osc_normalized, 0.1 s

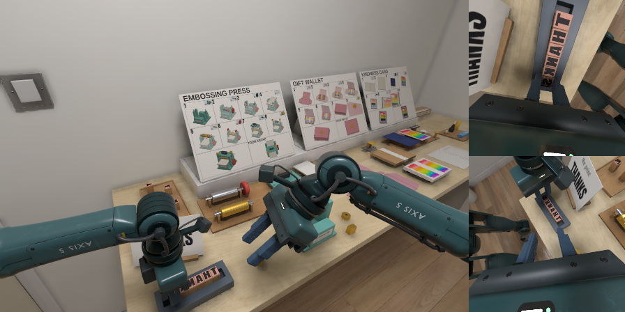R 400 -90 153, 0 64 -77, 100 0 -1, 40. L 404 71 44, -1 1 -100, -94 -34 0, 21. Base. Camera 119 -13 517, 86 -13 -49, -15 -99 0

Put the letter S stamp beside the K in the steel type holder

[0.000, 0.000, 0.000, 0.000, 0.000, 0.000, 0.28, 0.000, -0.002, -0.013, 0.000, 0.000, 0.000, 0.78, 0.000, 0.000, 0.000]
